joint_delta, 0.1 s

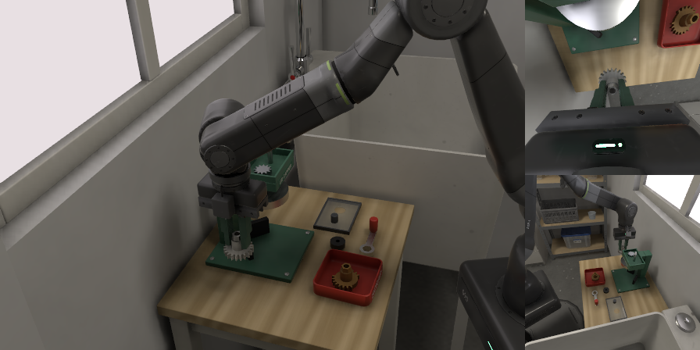R joints 4 40 78 0 62 113, 589 -106 132, 0 0 -100, -89 46 0, 21. Torso joints 344. Camera 544 700 761, -1 -85 -53, -100 5 -7

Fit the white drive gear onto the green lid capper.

R519461476500564506479
